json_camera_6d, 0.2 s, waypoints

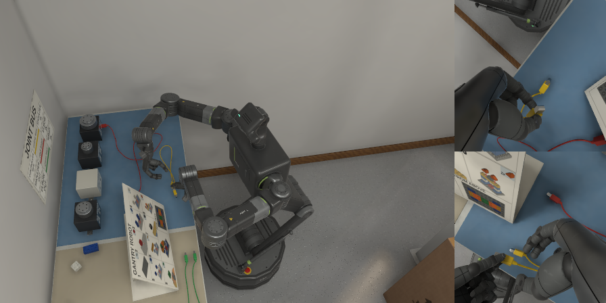R -304 100 1770, 71 51 48, -70 60 38, 32, tips 15 23 124, 23 70 125, 6 70 125, -10 40 66, -22 40 60. L -249 165 1798, -77 16 62, -64 -24 -73, 1, tips 15 -36 124, 17 -59 125, 6 -45 62, -10 -42 56, -22 -41 51. Base. Camera 1652, 3 -61 -79
{"right": {"position": [-0.304, 0.100, 1.770], "rotation": [0.095, 0.608, -0.788, -0.699, 0.605, 0.382], "gripper": 0.032, "thumb": [0.015, 0.023, 0.124], "index": [0.023, 0.070, 0.125], "middle": [0.006, 0.070, 0.125], "ring": [-0.010, 0.040, 0.066], "little": [-0.022, 0.040, 0.060]}, "left": {"position": [-0.249, 0.165, 1.798], "rotation": [-0.030, 0.957, -0.287, -0.641, -0.239, -0.730], "gripper": 0.001, "thumb": [0.015, -0.036, 0.124], "index": [0.017, -0.059, 0.125], "middle": [0.006, -0.045, 0.062], "ring": [-0.010, -0.042, 0.056], "little": [-0.022, -0.041, 0.051]}, "base": [0.000, 0.000, 0.000]}

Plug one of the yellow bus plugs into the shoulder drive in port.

{"right": {"position": [-0.292, 0.127, 1.784], "rotation": [0.117, 0.612, -0.782, -0.730, 0.587, 0.350], "gripper": 0.032, "thumb": [0.015, 0.023, 0.124], "index": [0.023, 0.071, 0.125], "middle": [0.006, 0.070, 0.125], "ring": [-0.010, 0.040, 0.066], "little": [-0.021, 0.040, 0.060]}, "left": {"position": [-0.249, 0.165, 1.798], "rotation": [-0.030, 0.957, -0.287, -0.641, -0.239, -0.730], "gripper": 0.000, "thumb": [0.020, -0.056, 0.117], "index": [0.019, -0.040, 0.118], "middle": [0.006, -0.044, 0.063], "ring": [-0.010, -0.043, 0.056], "little": [-0.021, -0.041, 0.051]}, "base": [0.000, 0.000, 0.000]}
